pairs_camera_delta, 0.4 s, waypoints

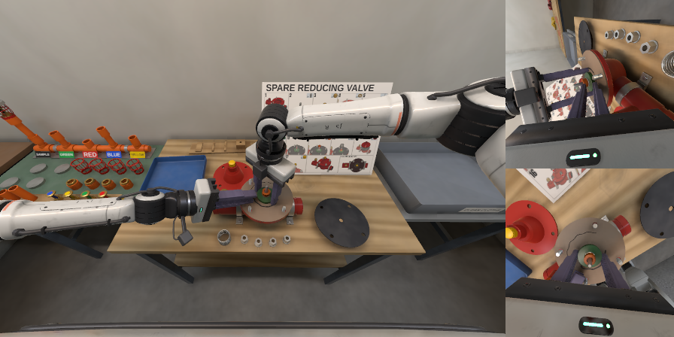R 42 81 535, 0 67 74, 70 53 -47, 57. L -8 86 512, 86 0 51, -35 72 59, 15. Base. Head 0 48. Camera 565, 0 -67 -74

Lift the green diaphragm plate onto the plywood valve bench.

R: position x=+0 y=-3 z=-3 rotation rx=-0.4 ry=-0.1 rz=+0.1 grip=-10 | L: position x=-4 y=+0 z=+0 rotation rx=+0.5 ry=+1.1 rz=-1.0 grip=-1 | head pan=-0.2 tilt=+0.0
